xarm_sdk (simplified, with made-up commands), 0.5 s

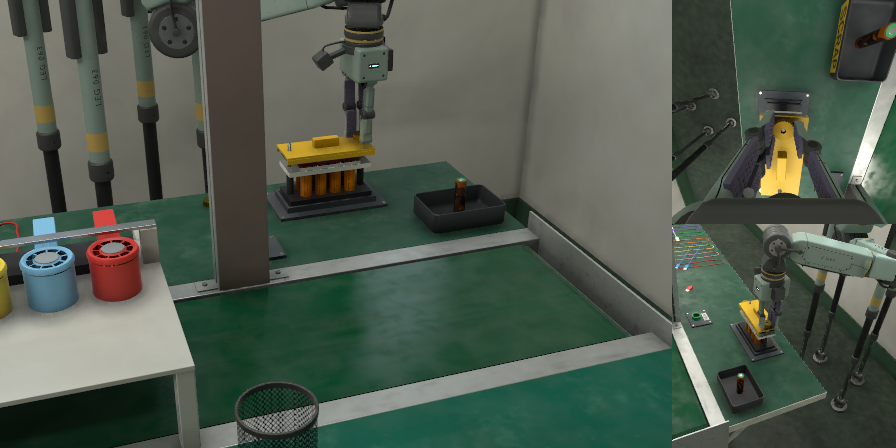R 724 17 125, 0 0 -100, 92 -38 0, 23. Camera 1672 -971 633, -64 63 -45, 70 72 1
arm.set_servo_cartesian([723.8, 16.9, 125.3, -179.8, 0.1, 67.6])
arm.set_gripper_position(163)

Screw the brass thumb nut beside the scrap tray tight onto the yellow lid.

arm.set_servo_cartesian([723.3, 15.8, 125.1, -179.9, 0.0, -0.8])
arm.set_gripper_position(104)
